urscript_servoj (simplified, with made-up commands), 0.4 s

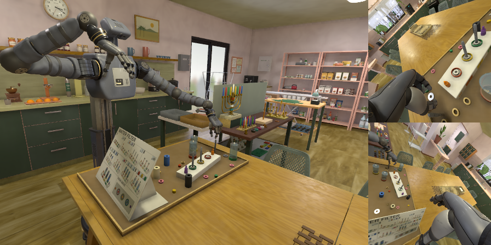R joints 103 76 -68 117 100 -83 14, 446 -296 1325, 0 0 -100, 87 50 0, 96, tips 15 -12 123, 21 106 124, 4 106 125, -13 107 122, -28 104 102. L joints 40 44 -45 69 67 -47 -17, 631 333 917, 0 0 -100, -90 43 0, 13, tips 15 -27 125, 15 -67 125, 6 -43 74, -10 -40 66, -22 -40 59. Torso joints 838. Base. Camera 1123 -863 1361, -50 82 -27, 85 53 3
right: servoj([1.7933, 1.3320, -1.1932, 2.0347, 1.7463, -1.4456, 0.2429])
right: rq_move(0)
right: set_thumb([0.015, -0.012, 0.123])
right: set_index([0.021, 0.106, 0.124])
right: set_middle([0.004, 0.106, 0.125])
right: set_ring([-0.013, 0.107, 0.122])
right: set_little([-0.028, 0.104, 0.102])
left: servoj([0.7064, 0.7708, -0.7890, 1.2056, 1.1730, -0.8247, -0.2884])
left: rq_move(220)
left: set_thumb([0.015, -0.027, 0.125])
left: set_index([0.015, -0.067, 0.125])
left: set_middle([0.006, -0.043, 0.074])
left: set_ring([-0.010, -0.040, 0.066])
left: set_little([-0.022, -0.040, 0.059])
set_torso([0.838])
set_base([0.000, 0.000, 0.0000])

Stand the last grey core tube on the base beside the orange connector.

right: servoj([1.7919, 1.3321, -1.1942, 2.0352, 1.7451, -1.4443, 0.2427])
left: servoj([0.6850, 0.8102, -0.7493, 1.1304, 1.2480, -0.8049, -0.3841])
left: set_thumb([0.015, -0.027, 0.124])
left: set_index([0.015, -0.066, 0.125])
left: set_little([-0.021, -0.040, 0.059])
